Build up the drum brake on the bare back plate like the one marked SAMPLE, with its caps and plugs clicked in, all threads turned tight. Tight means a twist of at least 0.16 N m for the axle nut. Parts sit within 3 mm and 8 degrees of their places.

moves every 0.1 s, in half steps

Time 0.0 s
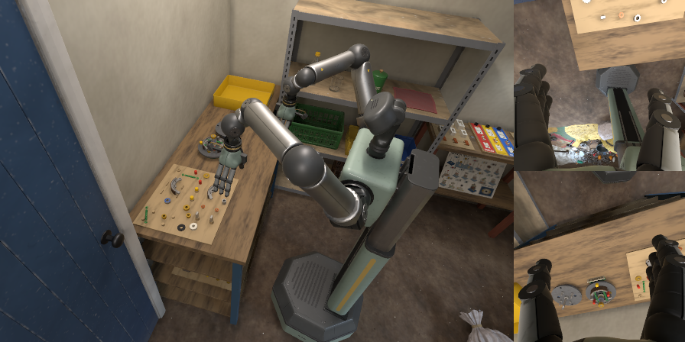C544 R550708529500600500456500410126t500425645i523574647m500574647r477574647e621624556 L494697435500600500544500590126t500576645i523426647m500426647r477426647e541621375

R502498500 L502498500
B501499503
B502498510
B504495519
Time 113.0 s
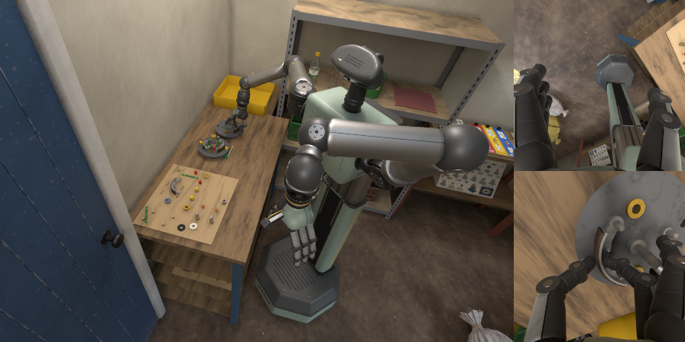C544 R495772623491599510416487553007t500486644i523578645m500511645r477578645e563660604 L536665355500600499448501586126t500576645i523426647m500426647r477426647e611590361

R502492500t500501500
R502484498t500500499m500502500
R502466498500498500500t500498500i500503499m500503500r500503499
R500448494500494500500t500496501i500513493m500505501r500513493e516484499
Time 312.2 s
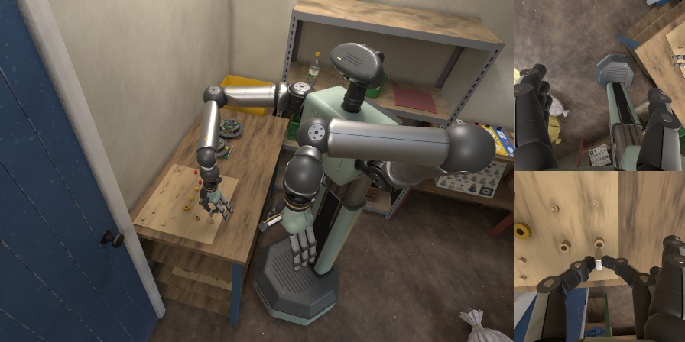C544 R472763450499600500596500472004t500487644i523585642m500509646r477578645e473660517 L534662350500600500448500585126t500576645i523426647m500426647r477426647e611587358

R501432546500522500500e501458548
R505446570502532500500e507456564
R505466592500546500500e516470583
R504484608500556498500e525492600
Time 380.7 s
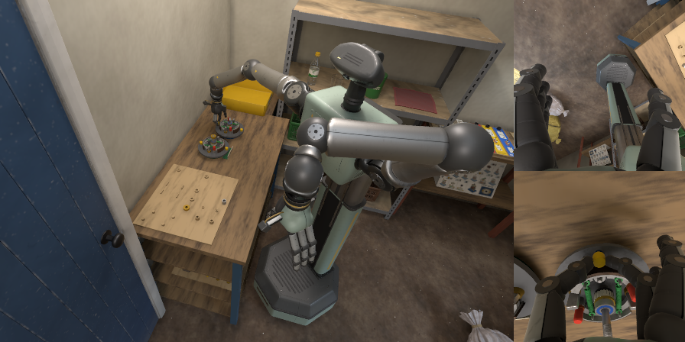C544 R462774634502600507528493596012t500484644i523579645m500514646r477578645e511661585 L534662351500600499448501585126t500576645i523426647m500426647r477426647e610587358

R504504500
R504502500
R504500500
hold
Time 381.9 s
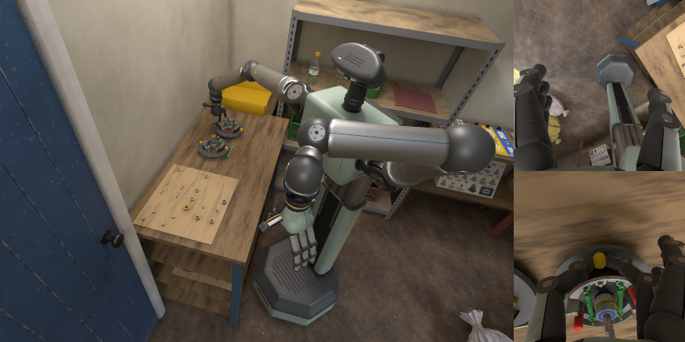C544 R462775634504599513528487595010t500486643i523579644m500514645r477580644e510662584 L535662350500600500448500585126t500576645i523426647m500426647r477426647e610587358

R502518498506500500500t500527485i500499501m500459473
R502520498506500500500i500498501
R502522498504500498500
hold
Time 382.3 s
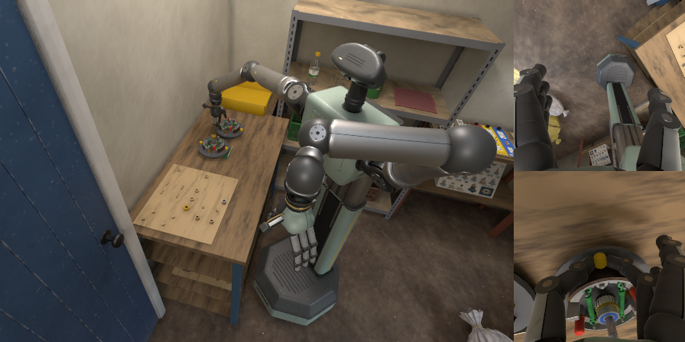C544 R462776634504599517528483594010t500487643i523577645m500515645r477579645e509663584 L535662350500600500448500585126t500576645i523426647m500426647r477426647e610587358

hold
hold
hold
R502522500502500498500t500530482m500453466
R502524500t500536476m500447455
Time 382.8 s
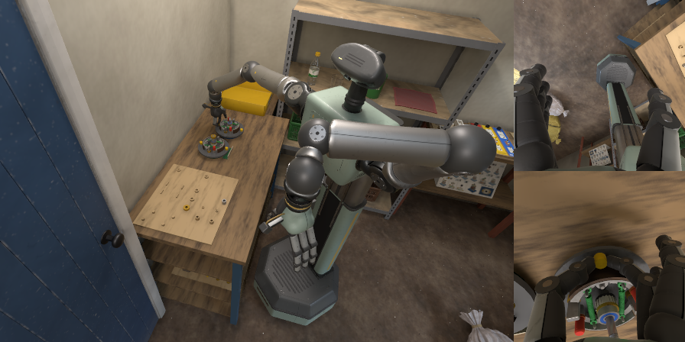C544 R462776634504599517528483594010t500487643i523577645m500515645r477579645e509663583 L535663350500600500448500585126t500576645i523426647m500426647r477426647e610587358

R502526500t500536475m500446453r500499500
R502528500502498498500m500446452
R502528500
R502528500
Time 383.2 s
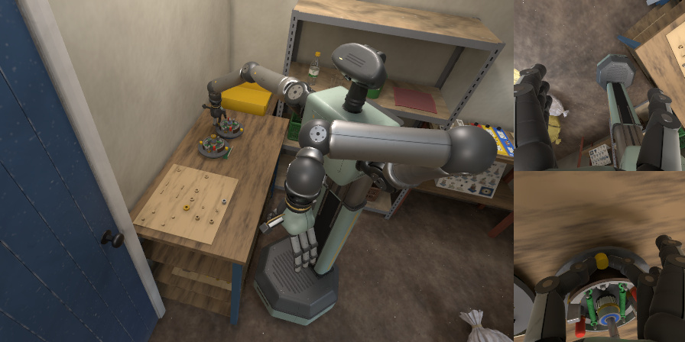C544 R462777633505598518528481594009t500490641i523577645m500516646r477577645e509664583 L535663350500600500448500585126t500576645i523426647m500426647r477426647e610587358

hold
hold
Rt500532479
hold
R502522502
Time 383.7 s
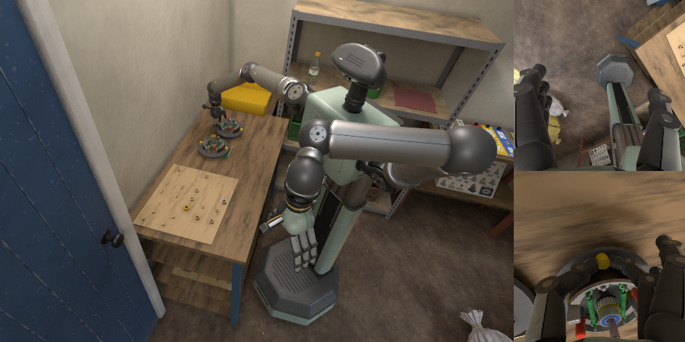C544 R462777633505598518528481594009t500491640i523577645m500517646r477578645e508664583 L535663350500600500448500585126t500576645i523426647m500426647r477426647e610587358

R502516502496500500500
R502510504492500503500
R504504504488500503500
R504498504488500503500t500526485m500452467
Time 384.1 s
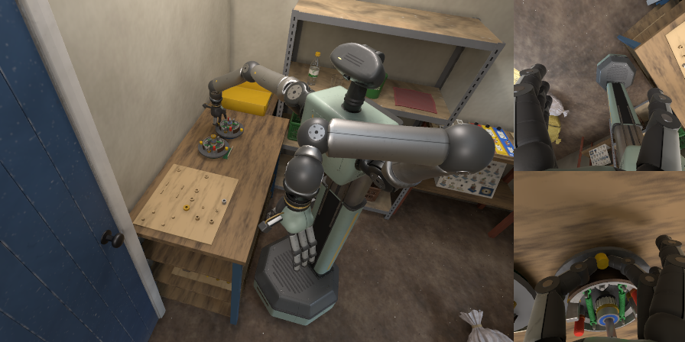C544 R462777634503599512528488595009t500489641i523577645m500516646r477578645e509663584 L534662350500600500448500585126t500576645i523426647m500426647r477426647e610587358

Rt500510495m500481493
R502500502496500500500t500501499m500500501
Rm500501500
R504500500t500501499m500501500
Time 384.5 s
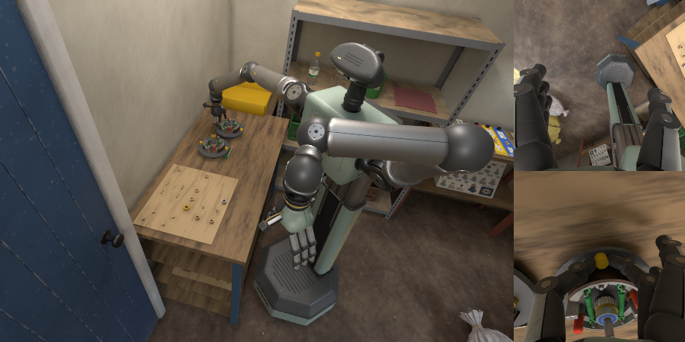C544 R462777634503600509528490595013t500487641i523577645m500518646r477578645e509663583 L534662351500600500448500585126t500576645i523426647m500426647r477426647e610587358

hold
Rt500502499
hold
Rt500503498
R502498500
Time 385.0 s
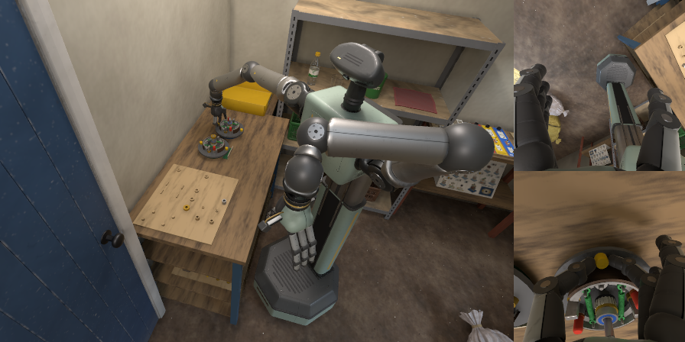C544 R462777634503600509528490595014t500487641i523577645m500519646r477578645e509663584 L534662351500600499448500585126t500576645i523426647m500426647r477426647e610587358

R502490502
R502482502496500502500t500504498m500499500
R502474504490500505500t500504498m500498499
R502472504488500505500t500504498
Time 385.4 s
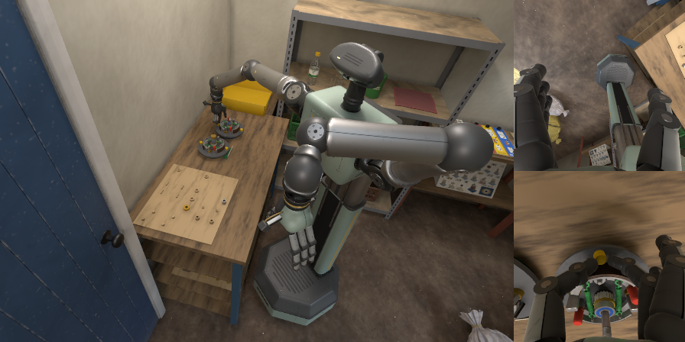C544 R462773635501600505529495596011t500490639i523577645m500518646r477578645e510662585 L534662351500600499448501585126t500576645i523426647m500426647r477426647e610587358

R504482502492500503500t500498501i500508496m500501500r500508496
Rt500493504i500515492r500516491
R502498500t500491505i500517491r500517491
Rt500492505i500519487m500499501r500519487
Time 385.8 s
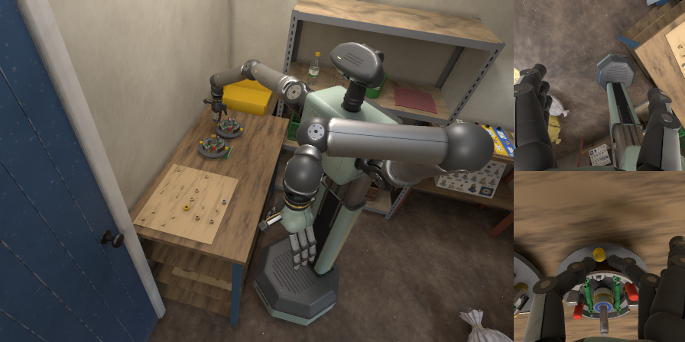C544 R462772635501600503529497596017t500484643i523593637m500519646r477593637e511661585 L534662351500600499448500585126t500576645i523426647m500426647r477426647e610587358

Rt500499503m500496500
hold
Rt500504501m500495500
Rt500505500m500495500
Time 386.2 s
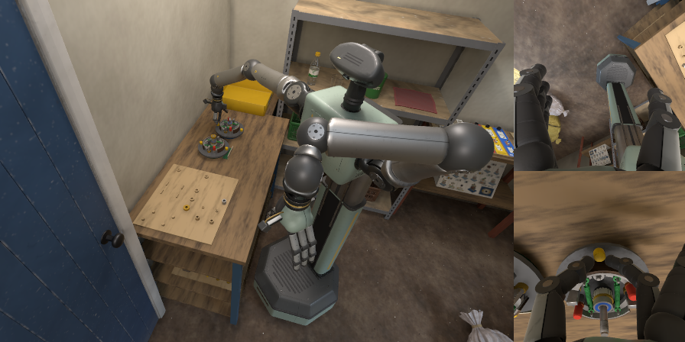C544 R462772635501600503528497596012t500484645i523602630m500515647r477602629e511661585 L534662351500600499448501585126t500576645i523426647m500426647r477426647e610587358

Rt500505500
Rt500506500m500495500
Rt500505500m500495500
Rt500505500m500495500
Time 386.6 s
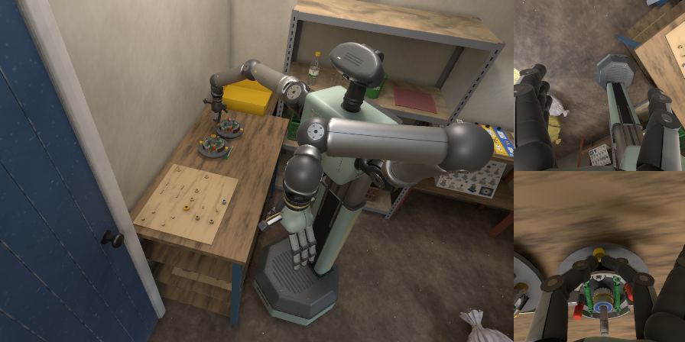C544 R462772635501600503528497596001t500490645i523602630m500509647r477602629e511661585 L534662351500600499448500585126t500576645i523426647m500426647r477426647e610587358

Rt500505500m500495500
Rt500502499m500497499
R502504498t500505498i500499501m500492497r500498502
R502508498i500495504m500493497r500494505
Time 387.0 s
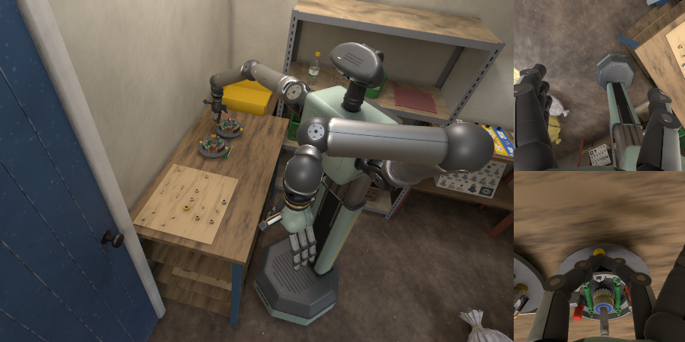C544 R462773635501600503528497596000t500492645i523602630m500507647r477602630e510662585 L534662351500600499448500585126t500576645i523426647m500426647r477426647e610587358

R504510500m500494498
R504510500t500505498m500493497
R504514498t500507497i500494505m500491496r500494504
R502518498i500494505r500494505
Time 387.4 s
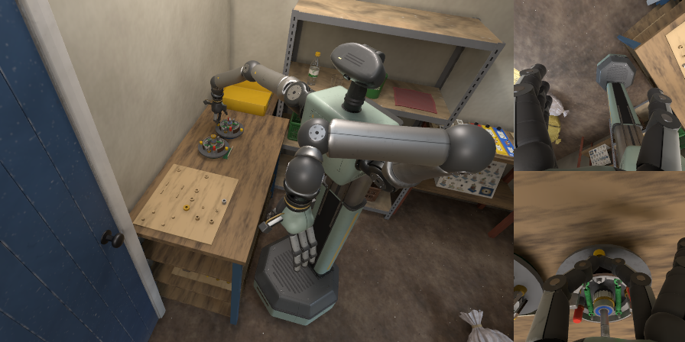C544 R462773635500600503529497596000t500492645i523596635m500505645r477595636e510663584 L535662350500600500448500585126t500576645i523426647m500426647r477426647e610587358

R502518500i500493505r500493505
Rr500493504
Rr500495504
Ri500498501r500497502
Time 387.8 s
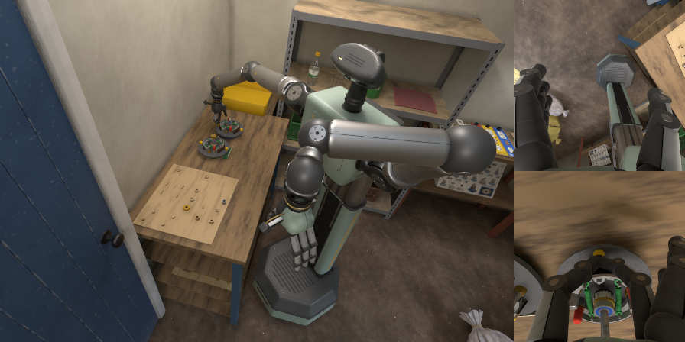C544 R462773635500600503529497596000t500492645i523589640m500505645r477588640e510663584 L535663350500600500448500585126t500576645i523426647m500426647r477426647e610587358

R502512500t500505498i500502499m500495498r500502499
R502506500t500501499i500509493m500500501r500509493
R504500500t500494500i500513490m500507501r500513490
R504494500t500497500m500504501r500513490
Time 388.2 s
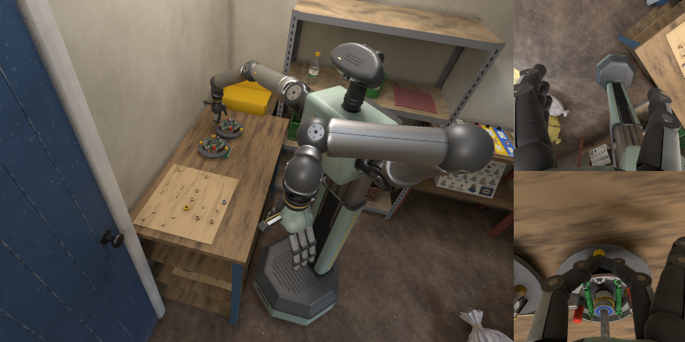C544 R462773635501600502529498596000t500490645i523596635m500506645r477596634e510663584 L534662351500600499448501585126t500576645i523426647m500426647r477426647e610587358

R504488500t500495500i500509492m500508501
R504484500t500493500i500504496m500510501
R504486498t500490500i500503497m500511501
R502490498i500504497
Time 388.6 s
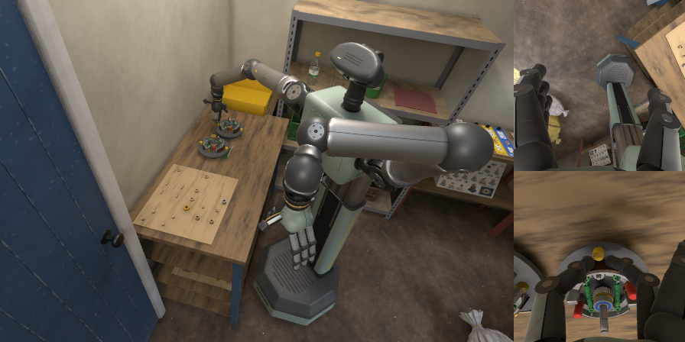C544 R462771635501600503529497596017t500483645i523599632m500517646r477603629e511661585 L534662351500600499448500585126t500576645i523426647m500426647r477426647e610587358

Ri500504496m500504500
hold
Rt500499500i500501499
hold
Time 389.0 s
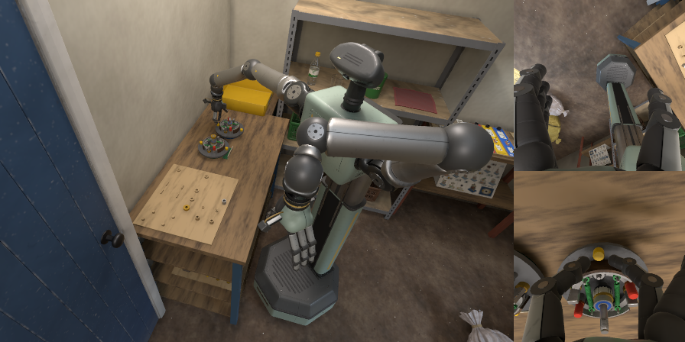C544 R461771635501600503529497596023t500479645i523603629m500519646r477603629e511661585 L534662351500600499448501585126t500576645i523426647m500426647r477426647e610587358

R504496498t500498500m500502500
R505492492t500496500m500504500
R505484484
R508468467
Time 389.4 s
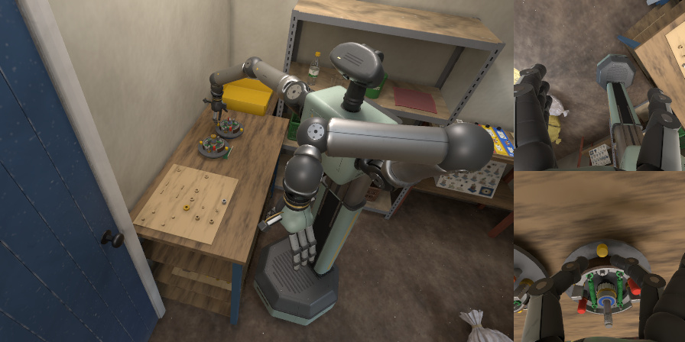C544 R462769632501600503529497596029t500476645i523603629m500523646r477603629e512659586 L534662351500600499448501585126t500576645i523426647m500426647r477426647e610587358

R510450449
R515434425e556448528
R517426405e566452529
R518434392
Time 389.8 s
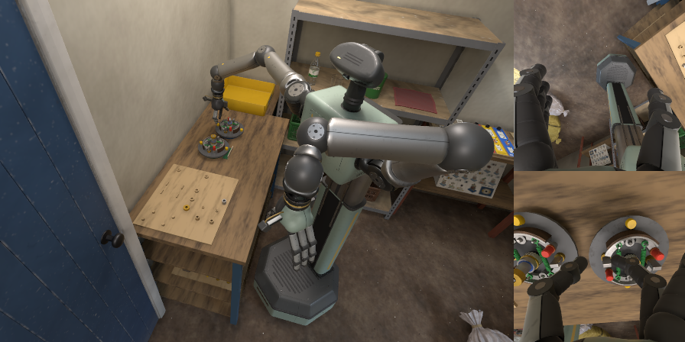C544 R464755615500600503529497596030t500475645i523603629m500523646r477603629e525647593 L534662351500600499448501585126t500576645i523426647m500426647r477426647e610587358

R520448384
R517466378
R517482380500498498500
R519494380e502506502
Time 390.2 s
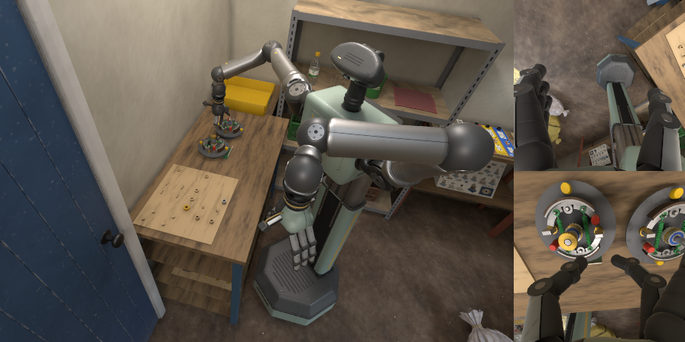C544 R468749589501600504528496596030t500475645i523603629m500523646r477603629e532641595 L534662351500600499448501585126t500576645i523426647m500426647r477426647e610587358

R519498380500500500500e492512499
R519498380e482514495
R520498382500500498500e469520492
R519498380
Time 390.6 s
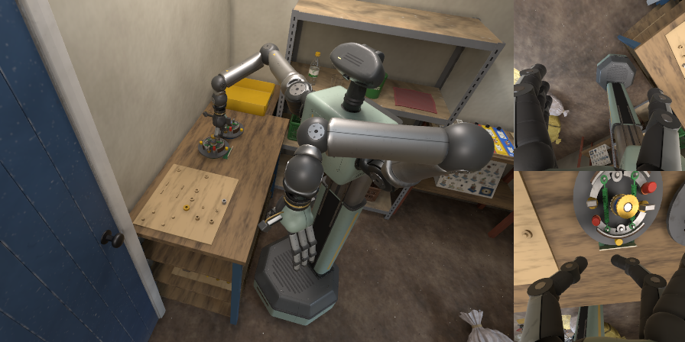C544 R472749562501600504528496596030t500475645i523603629m500523646r477603629e529644594 L534662351500600499448501585126t500576645i523426647m500426647r477426647e610587358

R519500380502500500500
R519500380
R519500380
R520500382500500498500
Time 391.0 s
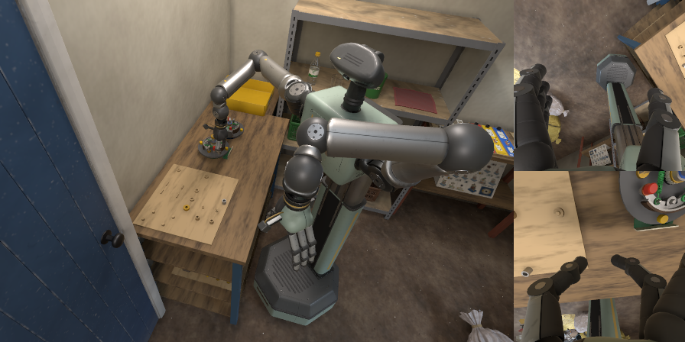C544 R476750536500600505528495596030t500475645i523603629m500523646r477603629e517651589 L534662351500600499448501585126t500576645i523426647m500426647r477426647e610587358

R520504382
R519516380502500500500
R519530380e410554418
R519544380e411538404
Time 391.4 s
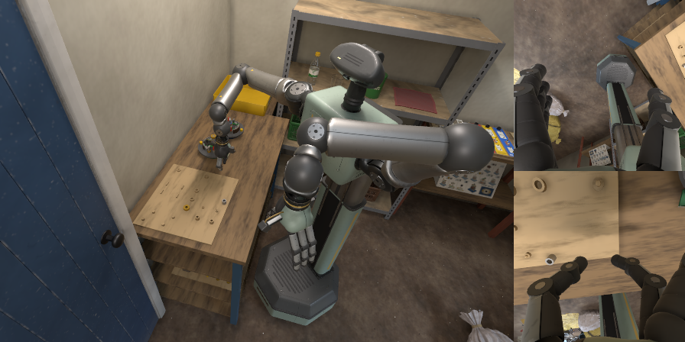C544 R480755509501600506528494596030t500475645i523603629m500523646r477603629e498663574 L534662351500600499448501585126t500576645i523426647m500426647r477426647e610587358

R520556382500500498500e414526392
R520564388e422514385
R517562401e436506386
R512552421500500502500e455512405
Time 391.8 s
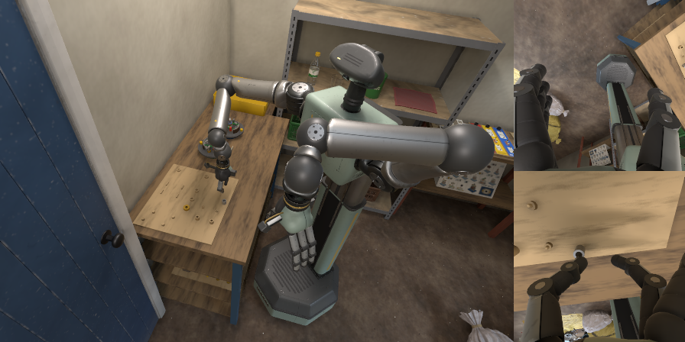C544 R483769486502600506528493596030t500475645i523603629m500523646r477603629e482666550 L534662350500600499448501585126t500576645i523426647m500426647r477426647e610587358

R512544441
R510528465
R507514483
R504504494
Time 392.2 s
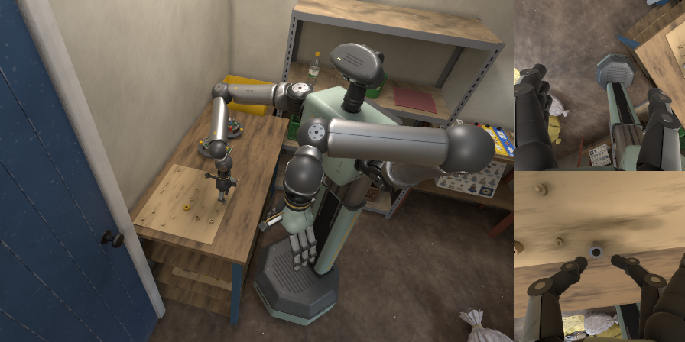C544 R485775479501600506528493596030t500475645i523603629m500523646r477603629e478670539 L534662350500600500448500585126t500576645i523426647m500426647r477426647e611587358

R502500498
hold
hold
hold
hold
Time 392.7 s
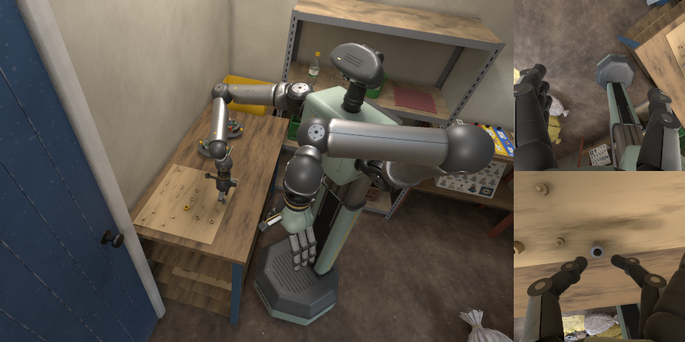C544 R485775478501600506528494596030t500475645i523603629m500523646r477603629e478670539 L534662350500600500448500585126t500576645i523426647m500426647r477426647e610587358

hold
hold
R500500502
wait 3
R502502500
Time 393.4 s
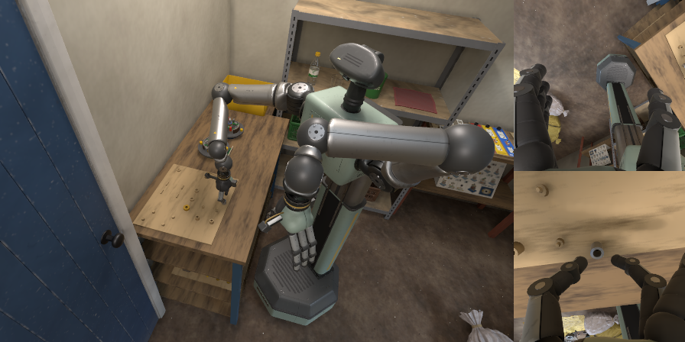C544 R484775478501600506528494596030t500475645i523603629m500523646r477603629e478670539 L534662350500600500448500585126t500576645i523426647m500426647r477426647e610587358

R500508500
R500516500
R502522500
R502522500
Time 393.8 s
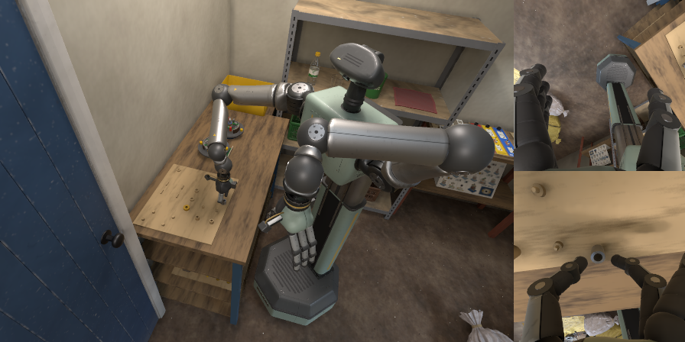C544 R484779478501600506528494596030t500475645i523603629m500523646r477603629e478672538 L534662350500600500448500585126t500576645i523426647m500426647r477426647e610587358

R502518500
R502512502
R502506502
R502502500
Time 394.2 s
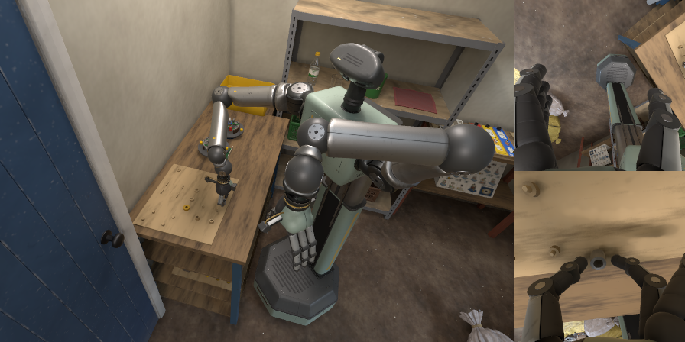C544 R484782479501600506528494596030t500475645i523603629m500523646r477603629e478674538 L534662350500600500448500585126t500576645i523426647m500426647r477426647e610587358

hold
hold
Rt500501500m500499500
Rt500505500m500495500
Rt500508500m500492500
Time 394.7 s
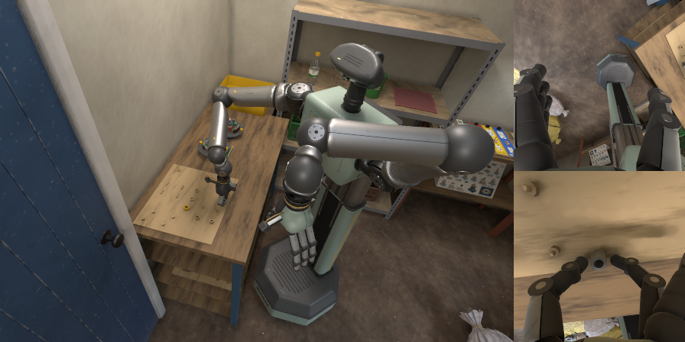C544 R484782478501600506528494596029t500476645i523603629m500522646r477603629e478674538 L534662350500600500448500585126t500576645i523426647m500426647r477426647e610587358

Rt500511500m500489500
Rt500503499i500499501m500496499
Rt500499500i500499500m500501500
Rt500502499i500499501m500495498
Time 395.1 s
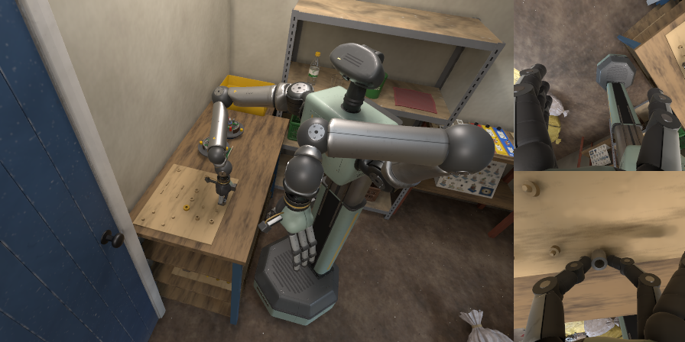C544 R484782478501600506528494596018t500481645i523601630m500517646r477603629e478674538 L534662350500600500448500585126t500576645i523426647m500426647r477426647e610587358

Rt500506498i500495504m500490497r500497503
Rt500509497i500494505m500486495r500493506
Rm500488496r500492506
Rt500509497i500494505r500493506
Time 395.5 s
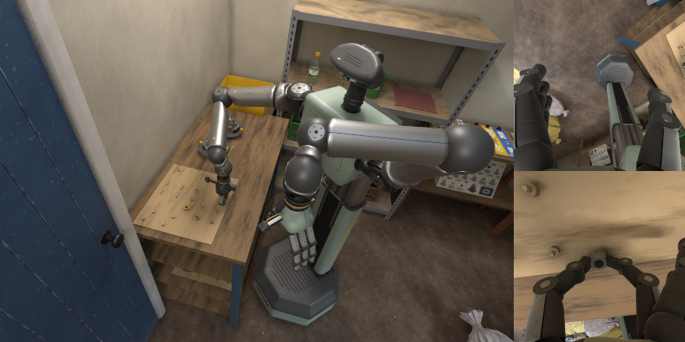C544 R484782478501600506528494596015t500482644i523596634m500514646r477596635e478674538 L534662350500600500448500585126t500576645i523426647m500426647r477426647e610587358

Ri500493505r500494505
Rr500493504
Ri500493504
R502492500i500493504r500497502
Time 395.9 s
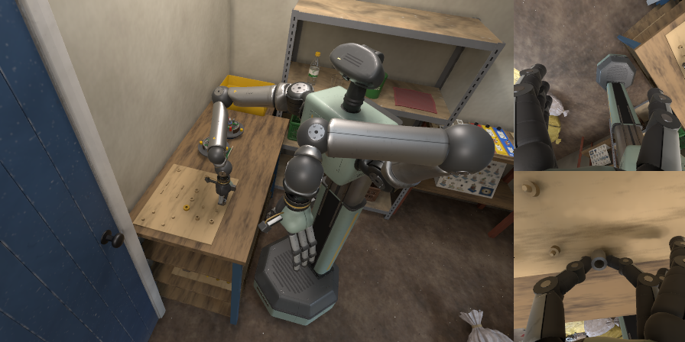C544 R484782478501600506528494596014t500483644i523589639m500515646r477586642e478674538 L534662350500600500448500585126t500576645i523426647m500426647r477426647e610587358

R502482502i500493504
R500466506i500493504
R501448516i500493504m500488495
R502428532e507458540
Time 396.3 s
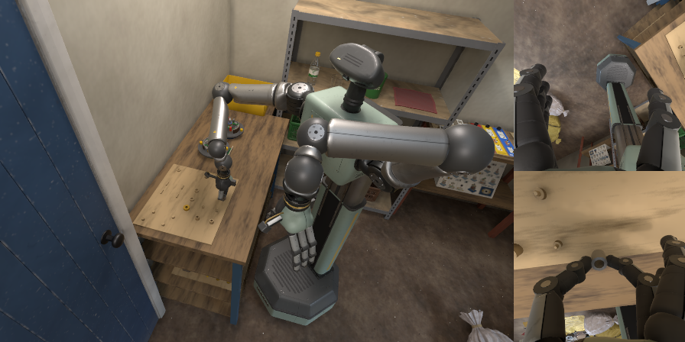C544 R484773481501600506528494596014t500483644i523581644m500515646r477586642e479670541 L534662350500600500448500585126t500576645i523426647m500426647r477426647e611587358

R502418554e514440557
R502418580e528428576
R501422598e547440595
R500436612
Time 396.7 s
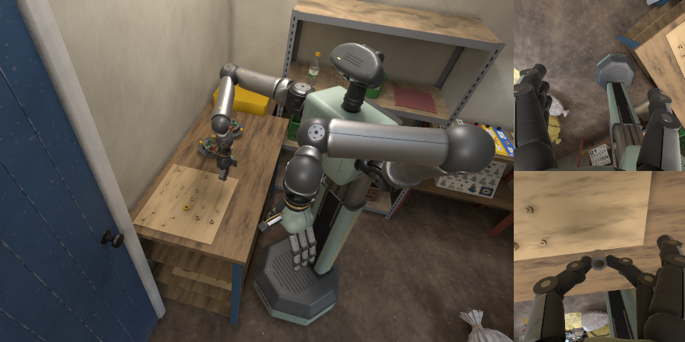C544 R483755499500600506528494596014t500483644i523579645m500515646r477587642e486656559 L534662350500600500448500585126t500576645i523426647m500426647r477426647e611587358

R501454622
R501474624
R499488624
R499494624
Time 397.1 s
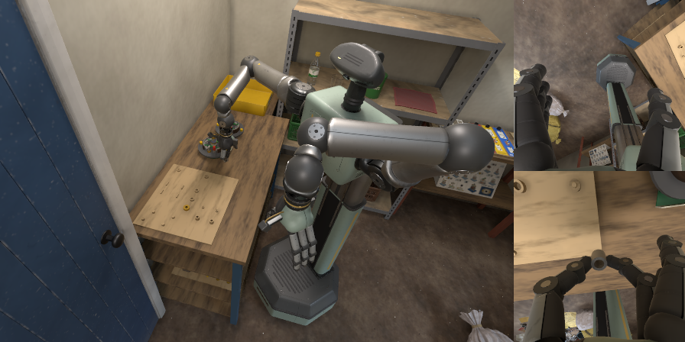C544 R483750527501600506528494596014t500483644i523579645m500515646r477587642e508656583 L534662351500600500448500585126t500576645i523426647m500426647r477426647e610587358

R501498622
R501500622e594488549
R501500624e585464536 Le496498496
R501498622e572446525
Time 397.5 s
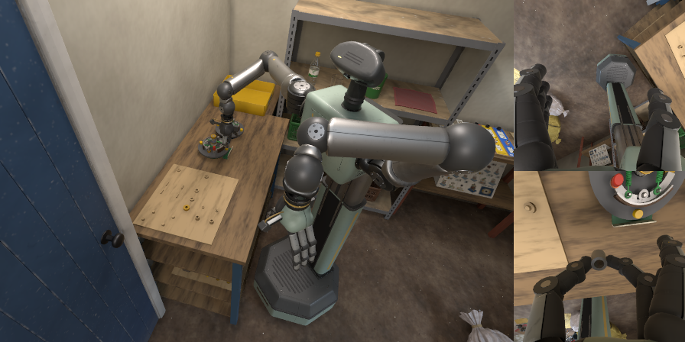C544 R482750555502600506528493596014t500483644i523579645m500515646r477587642e529653595 L534662351500600499448500585126t500576645i523426647m500426647r477426647e610587357

R501496624e563454517
R499496624
R499498622
R501498622
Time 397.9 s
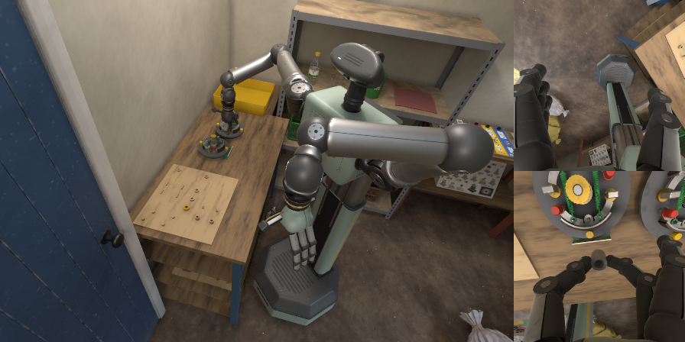C544 R482750583502600507528493596014t500483644i523579645m500515646r477587641e542645598 L534662351500600499448500585126t500576645i523426647m500426647r477426647e610587358

R503498622e526492504
R503498622e516500503
R501498622
R500500614
